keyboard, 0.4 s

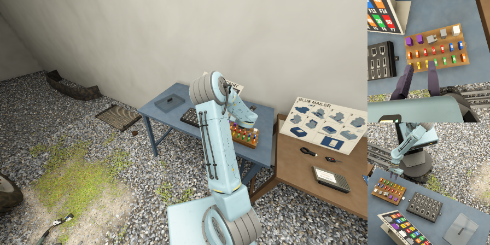R 374 532 570, 36 71 60, 86 0 -51, 32. Base. Head -11 43. Camera 714, 0 68 73, 100 0 0

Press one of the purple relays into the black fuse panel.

> a1 f39 w65 k1
